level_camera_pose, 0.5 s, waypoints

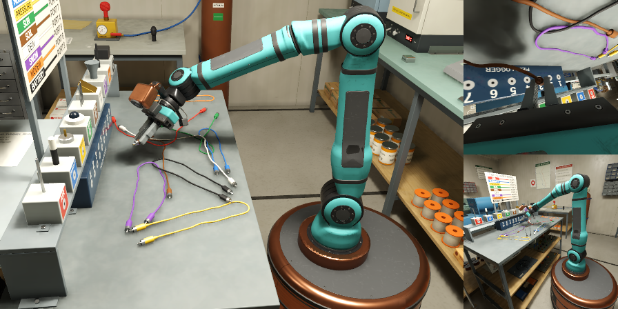R -253 627 1142, -56 59 -59, 72 -2 -70, 13. Base. Camera 1521, 2 51 86, 100 -4 0
R437657536444559441572498430013 B500500500

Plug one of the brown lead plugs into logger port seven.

R417664563420559488515500401000
